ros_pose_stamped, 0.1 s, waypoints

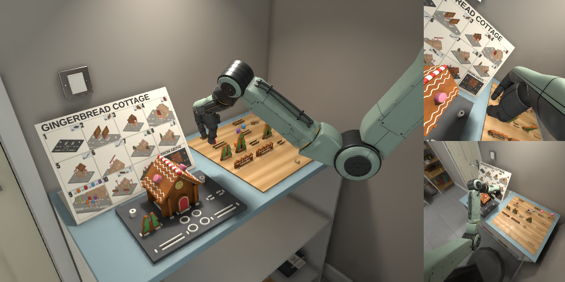R 527 390 168, 9 -5 -99, 98 15 9, 6, tips 20 38 149, 21 74 150, 8 52 90, -13 48 80. Camera -253 689 631, 80 -32 -50, -39 -92 -4
pose: {position: {x: 0.5267, y: 0.3904, z: 0.1680}, orientation: {x: 0.651, y: 0.757, z: 0.011, w: 0.053}}
gripper: {position: 0.0064}
thumb: {thumb_x: 0.0195, thumb_y: 0.0377, thumb_z: 0.1489}
index: {index_x: 0.0209, index_y: 0.0744, index_z: 0.1501}
middle: {middle_x: 0.0083, middle_y: 0.0521, middle_z: 0.0898}
ring: {ring_x: -0.0133, ring_y: 0.0484, ring_z: 0.0795}

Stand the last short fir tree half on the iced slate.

pose: {position: {x: 0.5544, y: 0.3499, z: 0.1501}, orientation: {x: 0.653, y: 0.755, z: 0.008, w: 0.063}}
gripper: {position: 0.0057}
thumb: {thumb_x: 0.0195, thumb_y: 0.0379, thumb_z: 0.1489}
index: {index_x: 0.0205, index_y: 0.0751, index_z: 0.1502}
middle: {middle_x: 0.0082, middle_y: 0.0521, middle_z: 0.0900}
ring: {ring_x: -0.0133, ring_y: 0.0486, ring_z: 0.0788}
